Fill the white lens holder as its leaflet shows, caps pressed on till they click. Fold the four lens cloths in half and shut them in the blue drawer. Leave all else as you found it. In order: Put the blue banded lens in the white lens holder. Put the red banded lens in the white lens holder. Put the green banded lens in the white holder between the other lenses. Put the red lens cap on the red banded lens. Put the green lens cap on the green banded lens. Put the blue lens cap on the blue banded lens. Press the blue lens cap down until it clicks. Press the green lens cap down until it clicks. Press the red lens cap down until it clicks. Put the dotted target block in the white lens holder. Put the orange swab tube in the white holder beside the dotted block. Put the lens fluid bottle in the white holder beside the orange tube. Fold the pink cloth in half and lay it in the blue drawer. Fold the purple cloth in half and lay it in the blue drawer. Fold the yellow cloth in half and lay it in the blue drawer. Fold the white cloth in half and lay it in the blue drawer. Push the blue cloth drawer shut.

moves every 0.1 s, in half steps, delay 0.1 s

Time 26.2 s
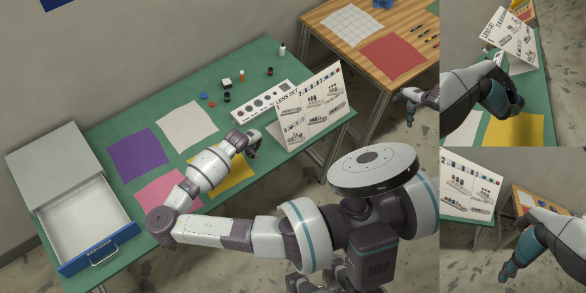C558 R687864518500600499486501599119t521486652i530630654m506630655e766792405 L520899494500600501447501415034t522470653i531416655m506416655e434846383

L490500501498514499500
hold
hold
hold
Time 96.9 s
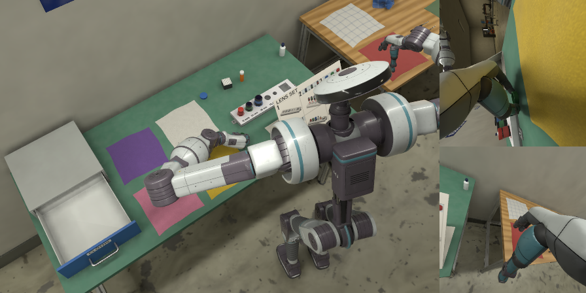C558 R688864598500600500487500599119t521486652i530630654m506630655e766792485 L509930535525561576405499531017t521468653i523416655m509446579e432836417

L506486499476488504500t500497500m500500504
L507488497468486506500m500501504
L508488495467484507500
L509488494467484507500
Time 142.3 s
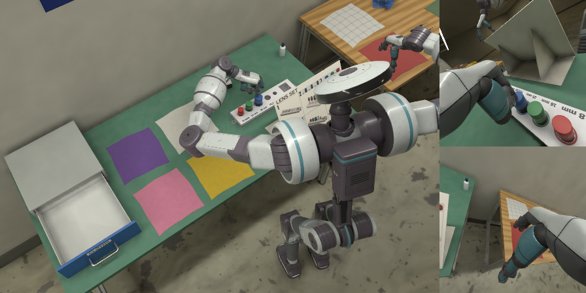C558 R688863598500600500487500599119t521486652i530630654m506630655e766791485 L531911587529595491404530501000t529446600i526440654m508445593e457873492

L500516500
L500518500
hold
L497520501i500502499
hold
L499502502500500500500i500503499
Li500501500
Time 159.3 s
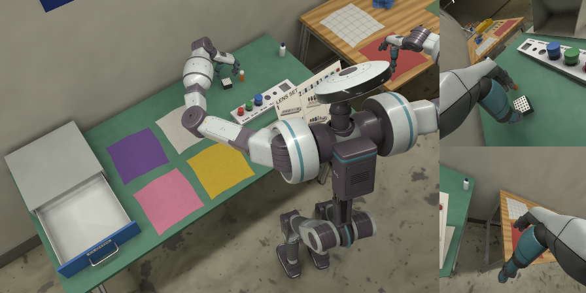C558 R688864598500600500487500599119t521486652i530630654m506630655e766791485 L492911623500600500405500468065t521485654i530400655m506399655e461860508

L499518502
L499538502
L499550502
L499548502
L497548501
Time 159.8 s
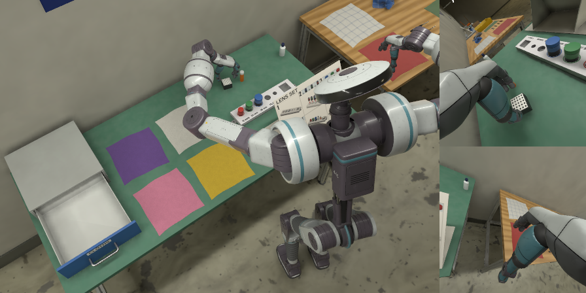C558 R688864598500600500487500599119t521486652i530630654m506630655e766791485 L492917623500600500405500468065t521485654i530400655m506399655e463862508

L500546500e506512499
L500528500e501504498
hold
hold
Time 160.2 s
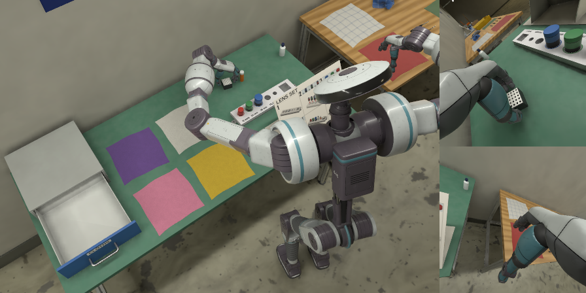C558 R688864598500600500487500599119t521486652i530630654m506630655e766791485 L492926623500600500405500467065t521485654i530400655m506399655e464865509

hold
Lt500499500i500502500m500502500
Lt500496500i500505500m500505500
Lm500505500
Lt500496500i500505500m500505500
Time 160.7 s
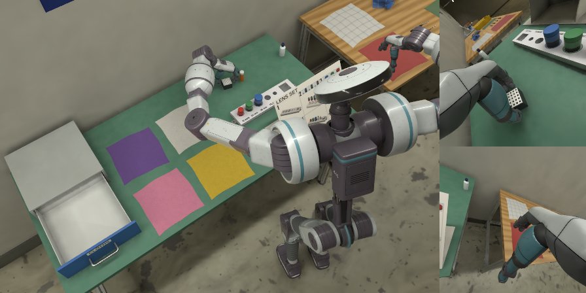C558 R688864598500600500487500599119t521486652i530630654m506630655e766791485 L492926623500600500405500468062t521484654i530402655m506401655e464865508

Lt500496500i500506500m500505500
Lt500495500m500505500
Li500506500m500505500
Lt500495500i500501500m500505500
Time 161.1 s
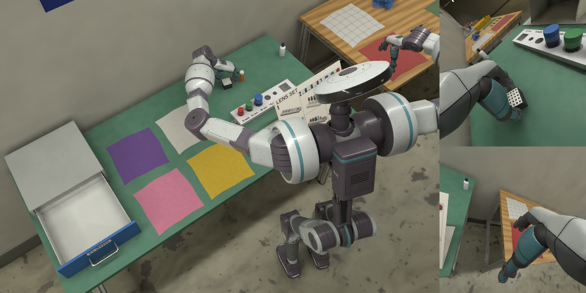C558 R688864598500600500487500599119t521486652i530630654m506630655e766791485 L492926623500600500405500468050t521479654i530409655m506408655e464865508

Lt500498500i500502500m500501500
Lt500493498i500504499m500501499
Lt501488497i500508498m500503498
Lt501485497i500510498m500505498
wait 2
L500490500t501486498
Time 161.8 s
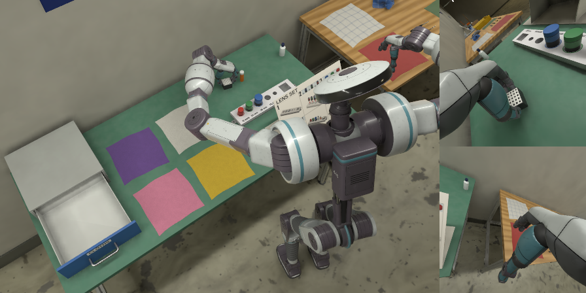C558 R688864598500600500487500599119t521486652i530630654m506630655e766791485 L492926623500600500405500468045t521476653i530411655m506410654e464865508

L500480500
L501462498
L501448498500498500500
L502438497
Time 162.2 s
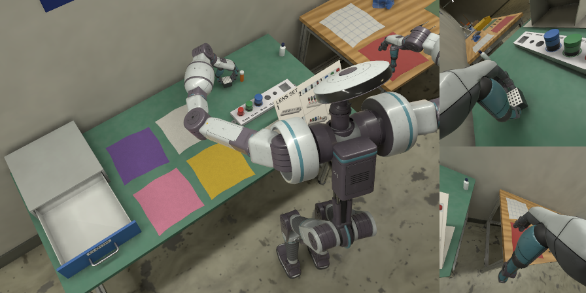C558 R688864598500600500487500599119t521486652i530630654m506630655e766791485 L492921623500600500405500468045t521476653i530411655m506410654e463863508

L506440494500498500500
L520446487500496500500
L537452483500494500500
L554458475500494500500e481492478
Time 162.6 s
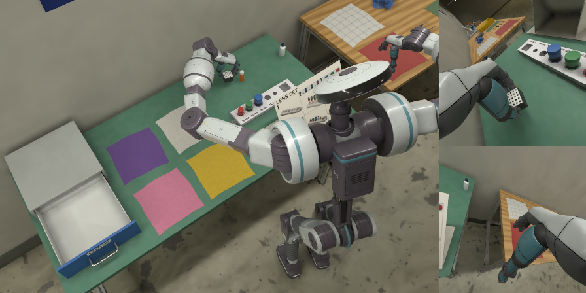C558 R688864598500600500487500599119t521486652i530630654m506630655e766791485 L495909621500600500406500465045t521476653i530411655m506410654e460860506

L566464471501494498500e483496478
L571476474501492498500e488502481
L569488477499492497500
L569496484498494499500
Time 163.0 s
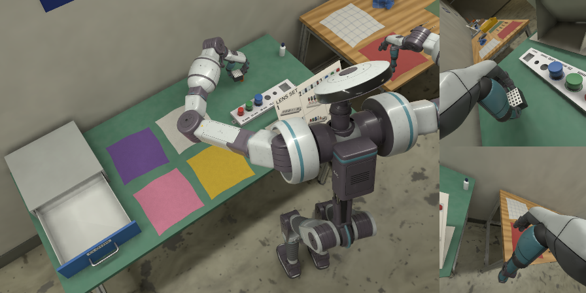C558 R688864598500600500487500599119t521486652i530630654m506630655e766791485 L508902616499600501408500460045t521476653i530411655m506410654e456859502

L569498489498494499500
L571500493501494498500
L571500496501492498500
L573500497501492498500
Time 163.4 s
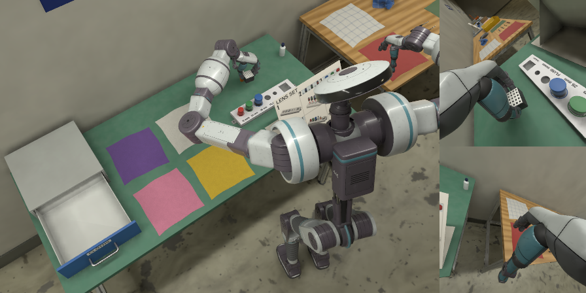C558 R688864598500600500487500599119t521486652i530630654m506630655e766791485 L523902614500600500410500456045t521476653i530411655m506410654e458862502

L574500499500492500500e515506517
L574502499500494500500e518504521
L575500500500494500500e519506522
L574502499501492498500e523512519
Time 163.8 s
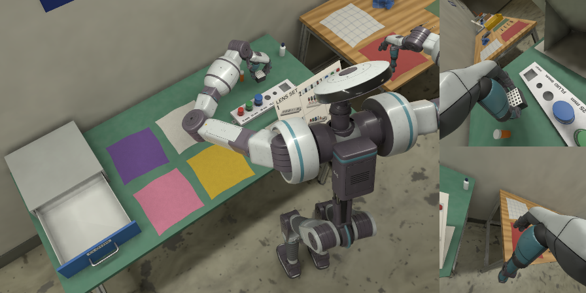C558 R688864598500600500487500599119t521486652i530630654m506630655e766791485 L538902614500600500413500451045t521476653i530411655m506410654e461863506

L574502499501492498500e525512520
L570504497501494498500e523510519
L573508494500494500500
L574514492
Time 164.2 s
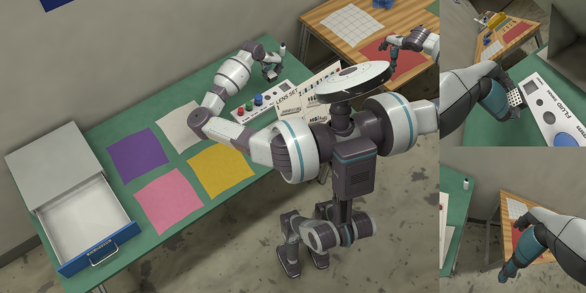C558 R688864598500600500487500599119t521486652i530630654m506630655e766791485 L553904613500600500415500447045t521476653i530411655m506410654e466866510

L576520492500496500500
L565532491501496498500
L552538493501496498500
L532544494
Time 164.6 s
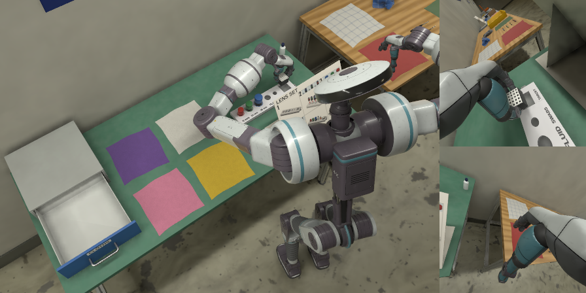C558 R688864598500600500487500599119t521486652i530630654m506630655e766791485 L568909612500600500417500444045t521476653i530411655m506410654e473870514

L517544496
L506538499
L501526498
L500510500
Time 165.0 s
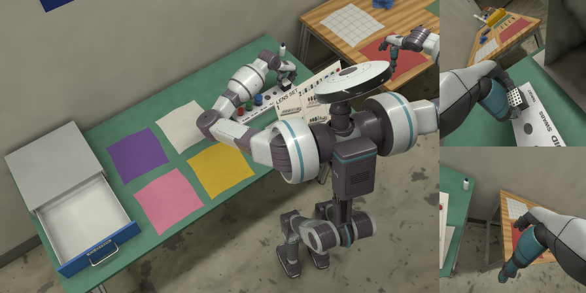C558 R688864598500600500487500599119t521486652i530630654m506630655e766791485 L571917611500600500418500443045t521476653i530411655m506410654e476874514

hold
hold
L500500500
L501502503
L502502504
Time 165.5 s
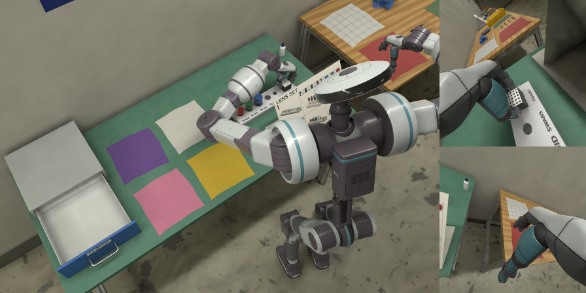C558 R688864598500600500487500599119t521486652i530630654m506630655e766791485 L571918611500600500418500443045t521476653i530411655m506410654e476875513

L502502504501498503500
L503502502
L502502501
L500502500
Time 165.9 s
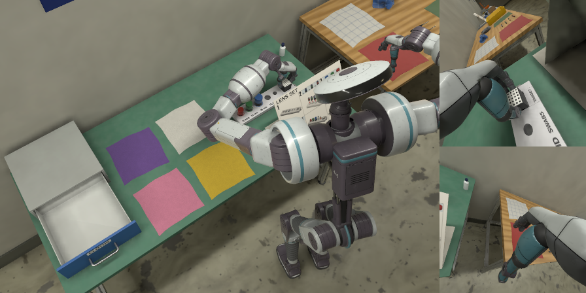C558 R688864598500600500487500599119t521486652i530630654m506630655e766791485 L572919612499600500418500443045t521476653i530411655m506410654e477875514

L500504500
hold
L501504498
L500504500
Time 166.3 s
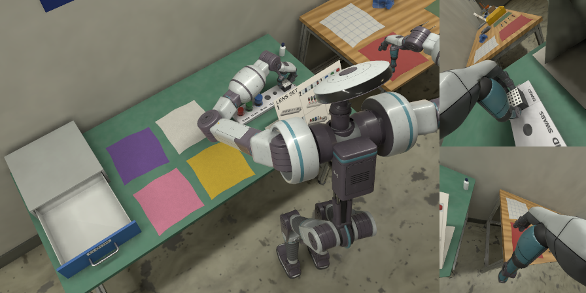C558 R688864598500600500487500599119t521486652i530630654m506630655e766791485 L572920612499600500418500443045t521476653i530411655m506410654e477876514

L500506500
L500504500
L500504500
L500506500
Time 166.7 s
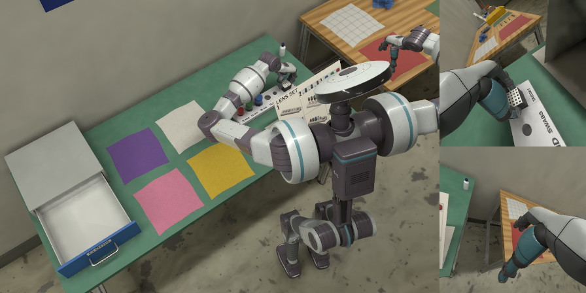C558 R688864598500600500487500599119t521486652i530630654m506630655e766791485 L572921612499600500418500443045t521476653i530411655m506410654e477876513

L500506500
L500506500
L500504500
L500506500
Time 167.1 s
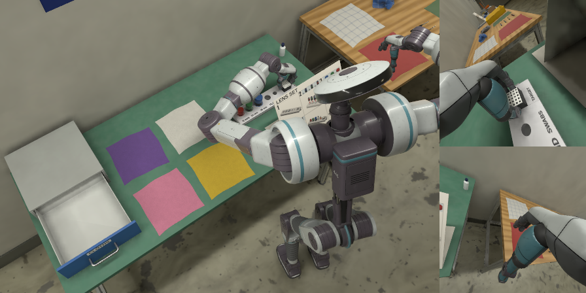C558 R688864598500600500487500599119t521486652i530630654m506630655e766791485 L572922612499600500418500443045t521476653i530411655m506410654e477877513

L500506500
L500506500
L500506500
L500506500
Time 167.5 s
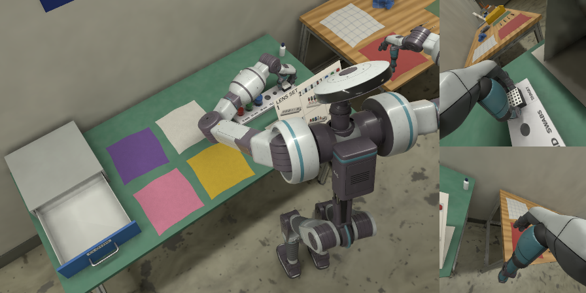C558 R688864598500600500487500599119t521486652i530630654m506630655e766791485 L572923612499600500418500443045t521476653i530411655m506410654e477877513

L500506500
L500510500
L500500500
hold
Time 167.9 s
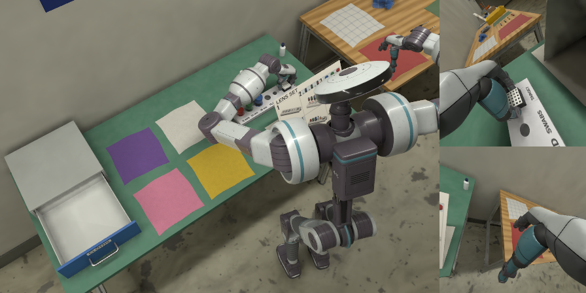C558 R688864598500600500487500599119t521486652i530630654m506630655e766791485 L572924612500600501418500443045t521476653i530411654m506410654e477878513

hold
hold
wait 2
Lt501490499i499507499m500503500
Lt500497500i500502500m500501500
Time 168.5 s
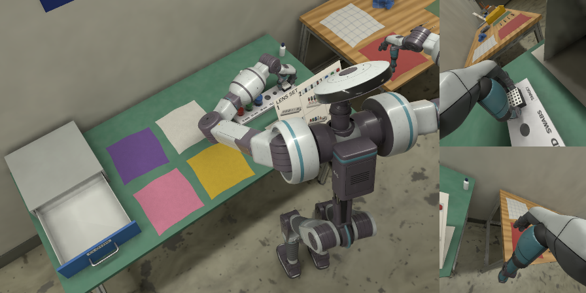C558 R688864598500600500487500599119t521486652i530630654m506630655e766791485 L572924612499600500418500443045t521476653i530411655m506410654e477877513

Lt500501500i500499500m500499500
hold
Li500499500m500499500
Lt501500500i500498500m500499500
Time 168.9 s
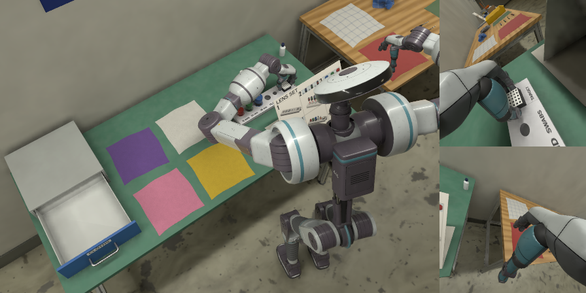C558 R688864598500600500487500599119t521486652i530630654m506630655e766791485 L572924612499600500418500443049t521479653i530410655m506409654e477877513

Lt500503500i500496500m500496500
Lt500505500i500492500m500495500
Lt500504500i500491500m500495500
Lt500501500i500493500
L500498500i500496500
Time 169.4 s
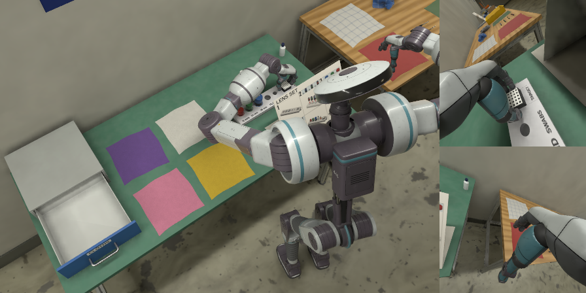C558 R688864598500600500487500599119t521486652i530630654m506630655e766791485 L572924612499600500418500443060t521483653i530402655m506404654e477877513

L500490500t500499500
L500478500498502499500i499501500
L499460502i500503500
L492446502i500503500
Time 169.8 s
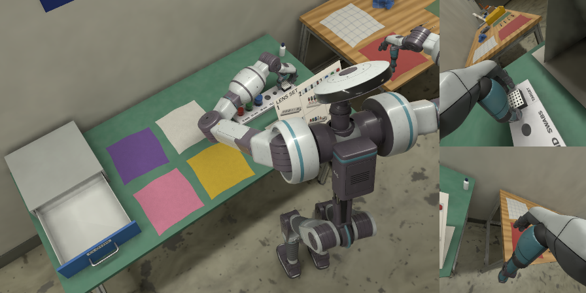C558 R688864598500600500487500599119t521486652i530630654m506630655e766791485 L572921612500600500418500443060t521482653i530400655m506403654e477877513

L469438511
L445442520
L429458526
L424478527
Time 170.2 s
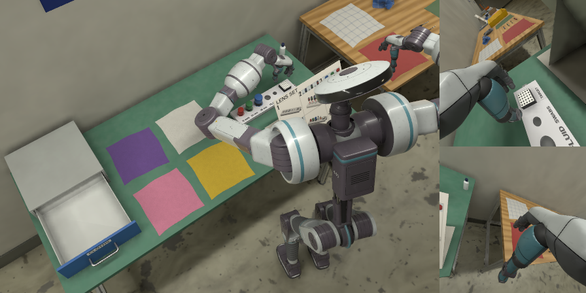C558 R688864598500600500487500599119t521486652i530630654m506630655e766791485 L564909614500600500418500443059t521482653i530402655m506403654e474871515

L421486531
L420490530e478478491
L416494528500500500500e478480491
L415496529e481484493
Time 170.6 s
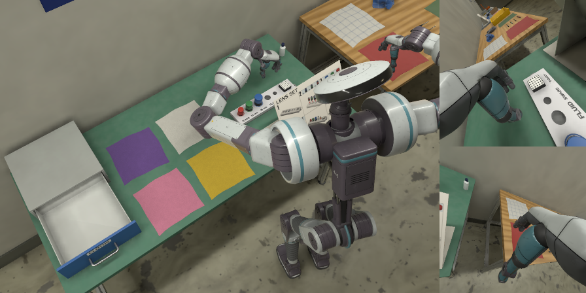C558 R688864598500600500487500599119t521486652i530630654m506630655e766791485 L548906621500600500418500443059t521482653i530402655m506403654e469867513

L414498528e486486496
L414496531e489484498
L417498530e491484499
L421504528
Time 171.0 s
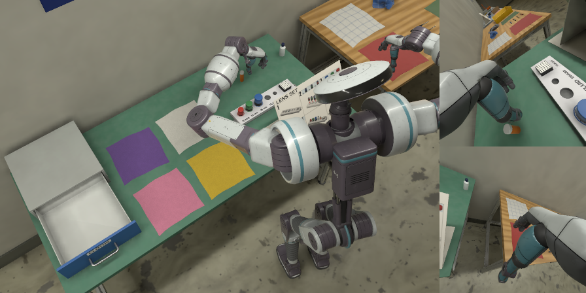C558 R688864598500600500487500599119t521486652i530630654m506630655e766791485 L530905627500600500417500444059t521482653i530402655m506403654e466864512

L429510526
L441514522
L460516515
L476510508
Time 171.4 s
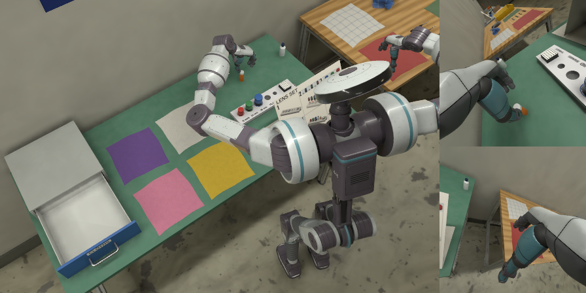C558 R688864598500600500487500599119t521486652i530630654m506630655e766791485 L516907631501600500417500443059t521482653i530402655m506403654e466862512

L491506504
L497502501
hold
hold
L497516501t500498500i500502500m500502500
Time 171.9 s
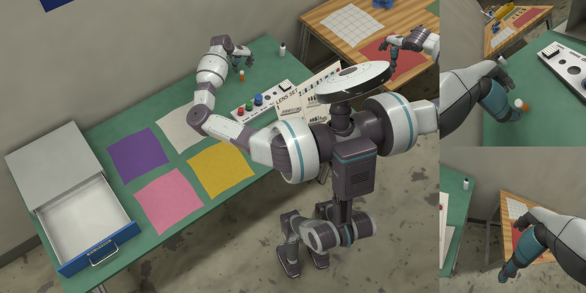C558 R688864598500600500487500599119t521486652i530630654m506630655e766791485 L514909632500600500418500443059t521482653i530402655m506403654e466862512

L496534500t500495500i500505500m500505500
L497544498
L500542500t500496500i500505500m500505500
L502540501t500496500i500505500m500504500
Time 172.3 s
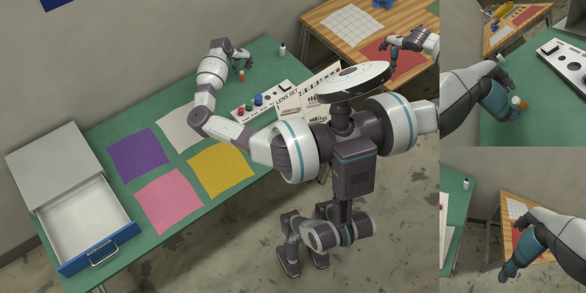C558 R688864598500600500487500599119t521486652i530630654m506630655e766791485 L513914632500600500418500443051t521478653i530406655m506407654e467865512

L500538500t500496500
L498526499m500501500
Lt500499500
Lt500499500
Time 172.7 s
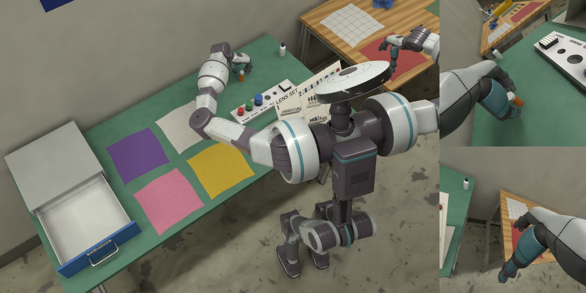C558 R688864598500600500487500599119t521486652i530630654m506630655e766791485 L513922632500600500418500443043t522474653i530411655m506411654e468868511

hold
Lt500498500i500502500m500501500
Lt500495500i500505500m500505500
Lt500495500
Lt500495500i500505500m500505500
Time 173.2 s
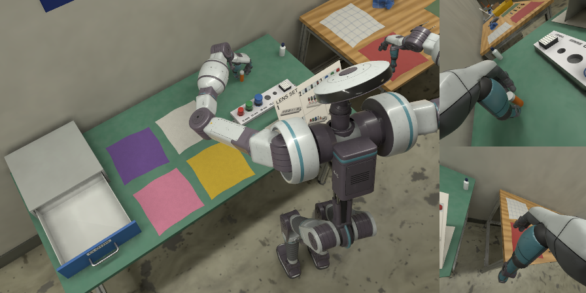C558 R688864598500600500487500599119t521486652i530630654m506630655e766791485 L513922632500600500418500443039t522472653i530413655m506412654e468868511

Lt500495500i500505500m500505500
Li500505500m500505500
Lt500496500i500505500m500505500
Lt499496500i500505500m500505500
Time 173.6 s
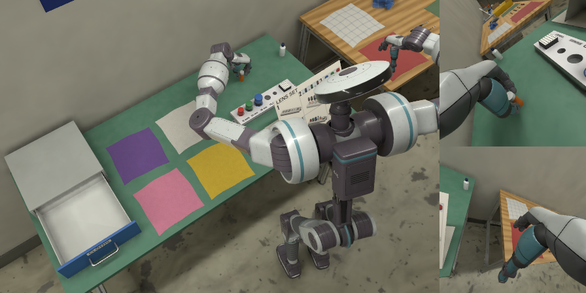C558 R688864598500600500487500599119t521486652i530630654m506630655e766791485 L513922632500600500418500443026t522466653i530420655m506419654e468868511

Lt499495500i500505500m500505500
Lt500495500i500505500m500505500
Lt500500499i500501500m500505500
Lt500500499m500505500
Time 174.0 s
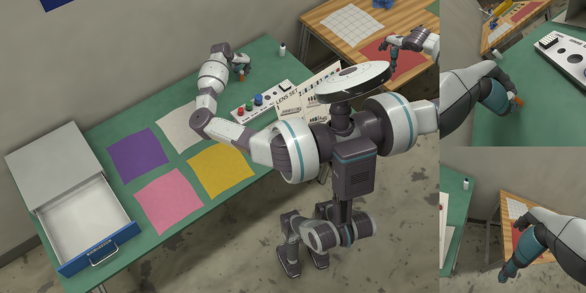C558 R688864598500600500487500599119t521486652i530630654m506630655e766791485 L513921632500600500418500443017t521462654i530424655m506425654e468868511

Lm500505500
Lm500505500
Lt501500500m500502500
Lt501496499i500504499m500500499
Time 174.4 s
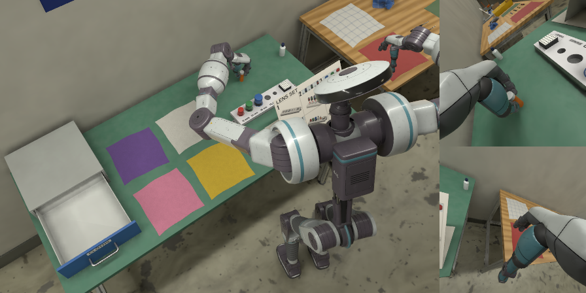C558 R688864598500600500487500599119t521486652i530630654m506630655e766791485 L513922632500600500418500443015t521463653i530424655m506430655e468868511

Lt501492499i500506499m500500499
Lt500490498i500507498m500501499
Lt500494499i500504499
hold
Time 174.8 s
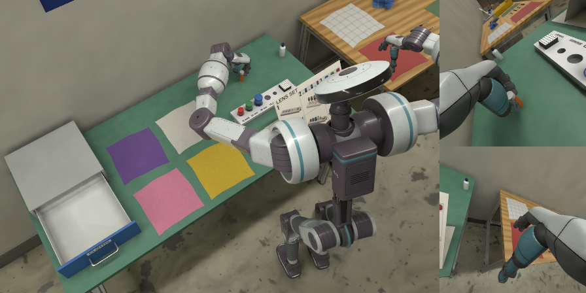C558 R688864598500600500487500599119t521486652i530630654m506630655e766791485 L513921632500600500418500443013t521461653i530425655m506430654e468868511

hold
hold
L500494500
L503484499e493488500
L504468498
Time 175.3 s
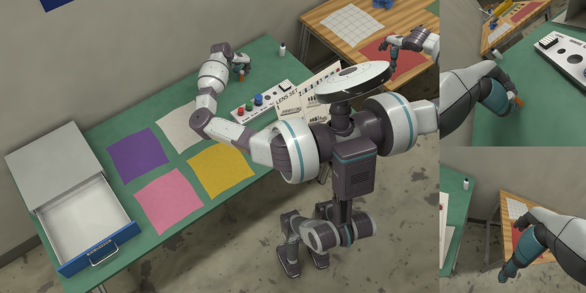C558 R688864598500600500487500599119t521486652i530630654m506630655e766791485 L513921632500600500418500443013t521461653i530425655m506430654e468868511

L505456496
L511458493
L518466490
L527476484
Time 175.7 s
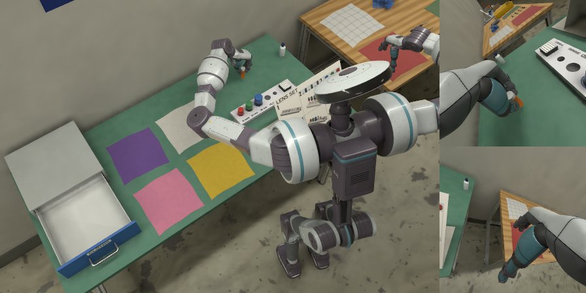C558 R688864598500600500487500599119t521486652i530630654m506630655e766791485 L515913631500600500418500443013t521461653i530425655m506430654e466864511

L537478479
L547482471
L553484465
L560488462t501493498i499505498
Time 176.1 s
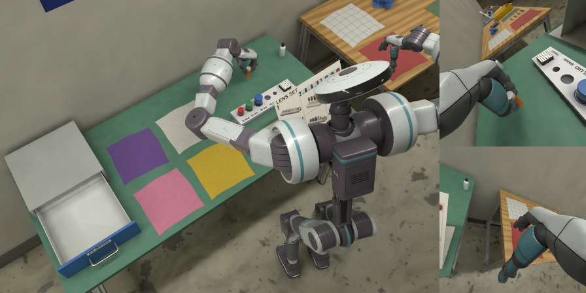C558 R688864598500600500487500599119t521486652i530630654m506630655e766791485 L523908626500600500418500443013t521461653i530425655m506430654e465864509

L562490461t501492498i499506498m500502499e493504489
L562494461e495504490
L561494460e496506491
L559498459m500503499e499510490
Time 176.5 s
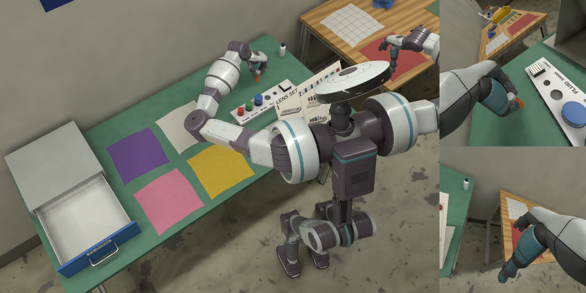C558 R688864598500600500487500599119t521486652i530630654m506630655e766791485 L536906618500600500418500443013t521461653i530426655m506430654e463865507

L555500462e498510492
L555502462
L556508460
L552512462
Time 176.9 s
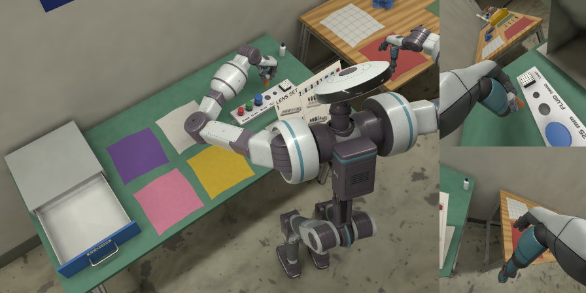C558 R688864598500600500487500599119t521486652i530630654m506630655e766791485 L548907610500600500418500443013t521461653i530426654m506430654e463867505

L546518465
L530524474
L520528484t500495499i500503499m500502499
L510526492
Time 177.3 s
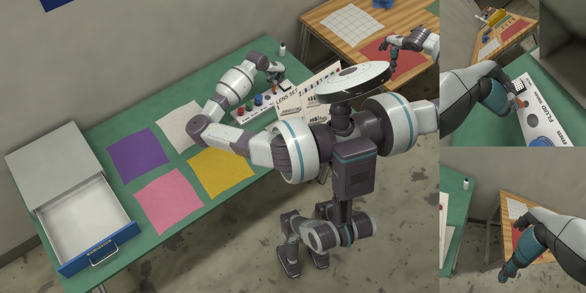C558 R688864598500600500487500599119t521486652i530630654m506630655e766791485 L556910603500600500418500443013t521461653i530426654m506430654e464871504

L506520494
L501510498501500498500
hold
Lt500493498i500504499
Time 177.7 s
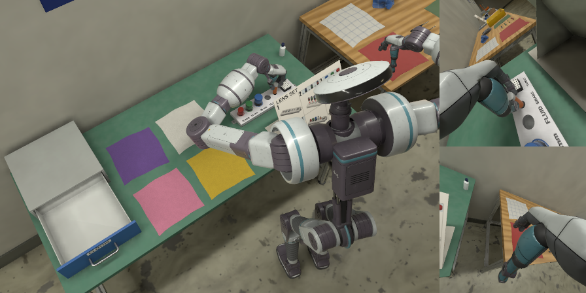C558 R688864598500600500487500599119t521486652i530630654m506630655e766791485 L557914602501600500418501443013t521461653i530426654m505430654e465873503

Lt500494498
Li500503499
L500502500i499504499
L501502498499500502500t500495499
L502502497
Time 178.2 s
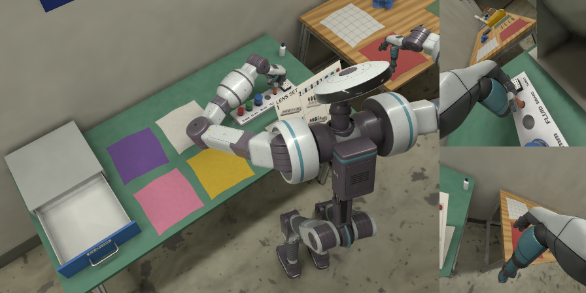C558 R688864598500600500487500599119t521486652i530630654m506630655e766791485 L557914602501600500418501443013t521461653i530426654m505430654e465873503

Lt500493499
L501502498t500492498i500505498
Lt500491498
hold
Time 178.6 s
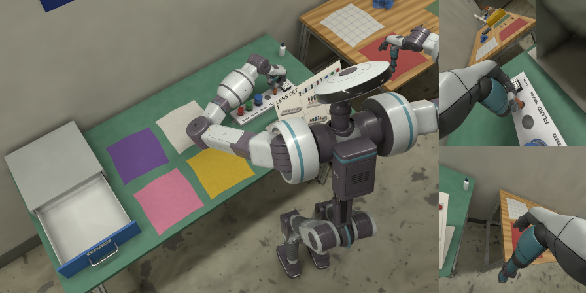C558 R688864598500600500487500599119t521486652i530630654m506630655e766791485 L558914602500600500418500443013t521461653i530426654m505430654e465873503

hold
L500500500
L500498500
L500496500
L500494500t500495498i500503499
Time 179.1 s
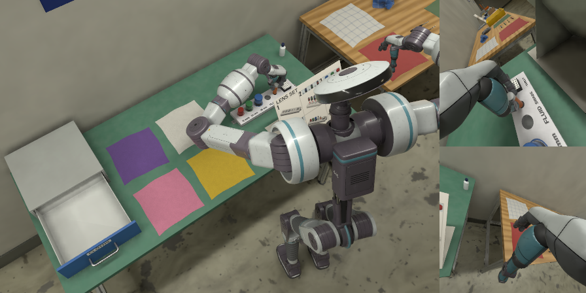C558 R688864598500600500487500599119t521486652i530630654m506630655e766791485 L558914602500600500418500443013t521461653i530426654m505430654e465873503

hold
hold
Lt500495499
hold
